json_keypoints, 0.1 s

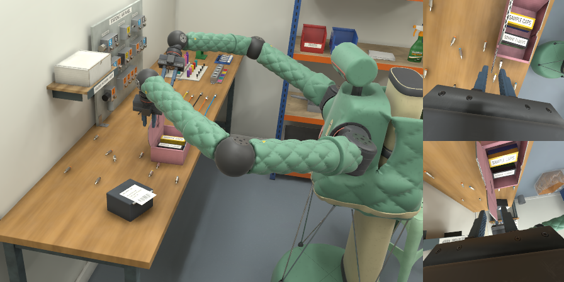R 831 -101 269, 6 70 -71, -100 4 -5, 33. L 847 155 194, 5 -29 -95, -100 1 -5, 24. Base. Camera 459 1754 990, 8 -88 -46, -99 -12 6
{"right": {"points": [823.8, -185.1, 353.7, 857.9, -101.5, 270.3, 804.8, -99.6, 267.5]}, "left": {"points": [840.8, 189.8, 308.5, 824.5, 154.9, 192.7, 868.7, 154.4, 195.1]}, "base": [0.0, 0.0, 0.000]}

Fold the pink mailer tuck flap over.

{"right": {"points": [825.3, -182.9, 351.6, 858.9, -99.1, 268.2, 805.8, -97.5, 265.4]}, "left": {"points": [840.9, 184.1, 288.8, 834.5, 149.1, 173.5, 858.7, 148.8, 174.9]}}
